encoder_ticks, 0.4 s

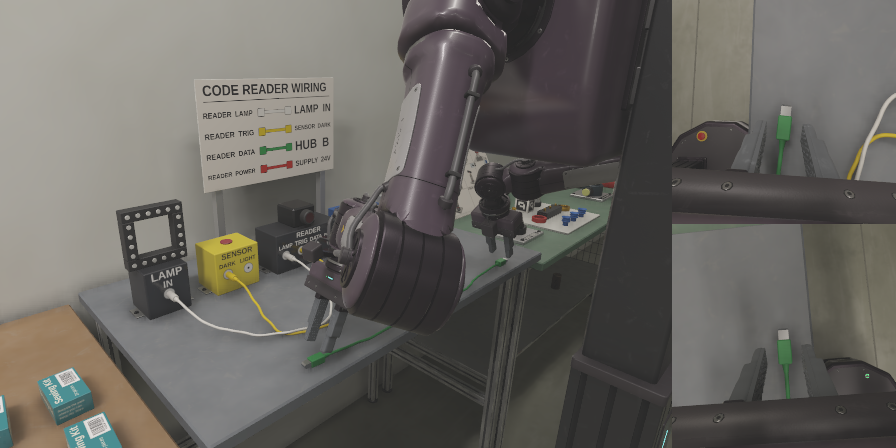R joints -33 34 -10 120 4 -89 113, 271 -344 44, 0 -41 -91, -100 0 0, 34. L joints -21 36 -28 119 -10 -97 137, 273 255 45, 2 41 -91, 100 -4 0, 34. Torso joints 863. Base. Camera -233 684 476, 70 -64 -32, -68 -74 0
1667,2439,1931,3408,2098,1035,3328,34,1807,2458,1730,3405,1931,944,3602,34,863,0,0,2048

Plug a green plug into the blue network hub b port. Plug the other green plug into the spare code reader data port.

1689,2442,1896,3353,2108,1071,3348,34,1829,2466,1695,3351,1931,994,3614,34,863,0,0,2048
